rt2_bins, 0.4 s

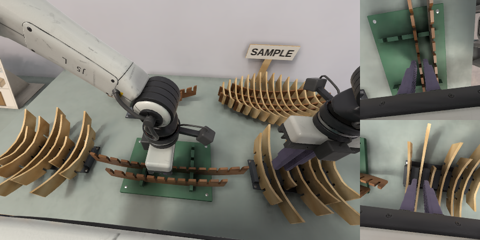R 326 -246 87, 0 0 -100, 0 -100 0, 17. L 307 57 45, 0 0 -100, -100 0 0, 17. Base. Camera 146 7 466, 62 6 -78, 9 -100 0

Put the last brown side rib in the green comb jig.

0 128 128 128 128 128 128 222 145 137 166 128 128 128 220 128 128 128
